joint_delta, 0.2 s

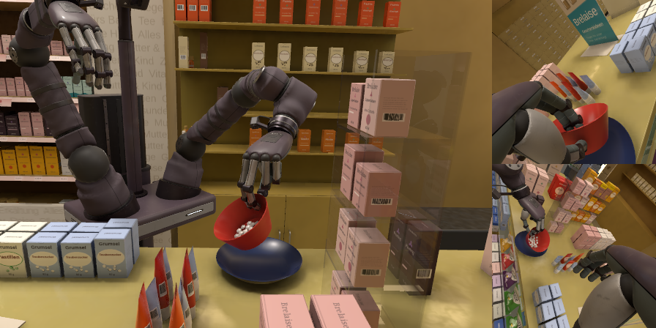R joints 7 -25 19 97 -17 73 7, 383 -306 350, 0 0 -100, 100 0 0, 114, tips 15 -24 137, 21 109 141, 4 109 141, -13 110 136, -28 111 118. L joints -8 48 38 61 -11 54 -49, 677 -115 119, 9 -18 -98, -17 97 -19, 0, tips 15 -35 139, 24 -49 141, 7 -50 141, -9 -37 58, -23 -35 52. Torso joints 521. Camera 1105 -606 374, -66 71 -26, 73 69 2

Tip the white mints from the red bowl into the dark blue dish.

L458462423522406475514500t502486496i498507497m499509495r500500500l500499500
